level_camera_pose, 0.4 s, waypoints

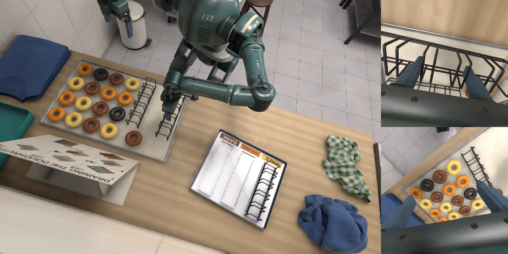R -220 631 701, 0 100 0, 79 0 -61, 110. L -3 835 454, -1 100 1, -32 0 -95, 71. Base. Camera 1738, 8 91 41, 100 -9 0
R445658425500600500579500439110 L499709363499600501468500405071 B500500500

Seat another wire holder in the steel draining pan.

L528709339500600500462500407062
